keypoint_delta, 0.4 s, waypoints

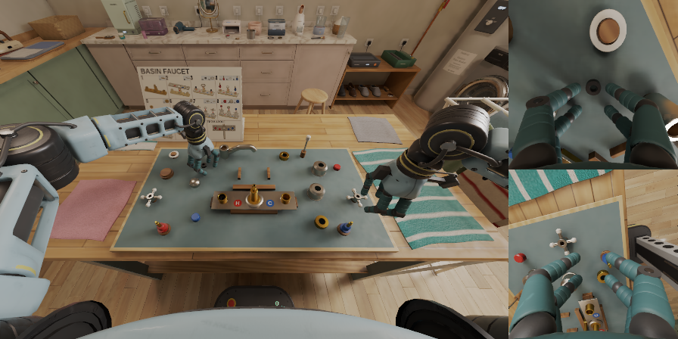R 309 390 209, 0 100 0, -21 0 -98, 34, tips 19 -25 131, 19 25 131, -19 25 131, -19 -25 131. L -185 501 419, 0 100 0, 63 0 77, 33, tips 19 24 131, 19 -25 131, -19 -25 131, -19 25 131. Base. Head 0 51. Camera 537, 0 78 63, 100 0 0

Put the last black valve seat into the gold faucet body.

R500500500499501495501501504t500500500i500500500m500500500r500500500 L501502499484499484513500519t500488500i500512500m500512500r500488500 B500499500
